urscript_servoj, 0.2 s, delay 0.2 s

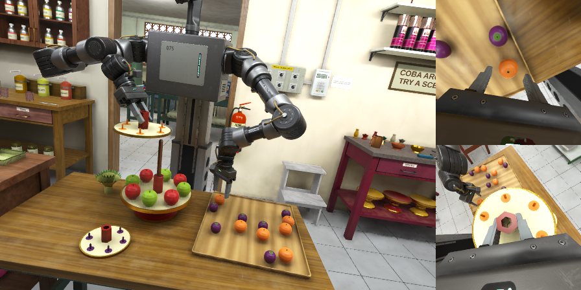R joints 72 28 -69 128 -70 -14 -81, 417 -10 378, 8 63 -77, 99 -13 0, 33. L joints 56 41 -122 124 -53 -51 -53, 221 268 66, 0 0 -100, -59 -81 0, 67. Torso joints 876. Base. Camera 1208 440 578, -94 -20 -29, -25 96 13
servoj([1.2508, 0.4858, -1.1982, 2.2313, -1.2275, -0.2406, -1.4217]) # right
rq_move(180) # right
servoj([0.9691, 0.7126, -2.1325, 2.1638, -0.9173, -0.8885, -0.9225]) # left
rq_move(100) # left
set_torso([0.876])
set_base([0.000, 0.000, 0.0000])

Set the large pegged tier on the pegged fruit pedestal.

servoj([1.2781, 0.3452, -1.3247, 2.2301, -1.1650, -0.3449, -1.3612]) # right
rq_move(255) # right
servoj([0.9712, 0.7083, -2.1330, 2.1661, -0.9245, -0.8891, -0.9118]) # left
set_base([0.000, 0.000, -0.0001])
